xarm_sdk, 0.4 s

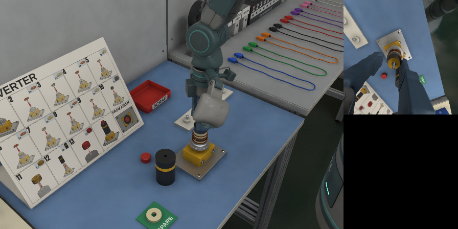R 492 -44 146, -3 6 -100, -50 86 6, 42. Base. Camera 334 632 748, 26 -73 -64, -94 -34 1
arm.set_servo_cartesian([491.9, -43.9, 145.6, 176.3, 0.0, -149.9])
arm.set_gripper_position(400)
base.move(0.0, 0.0, 0.0)

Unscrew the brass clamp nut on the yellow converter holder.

arm.set_servo_cartesian([506.2, -43.5, 146.0, 176.0, 0.1, -204.3])
base.move(0.2, -0.1, 0.0)
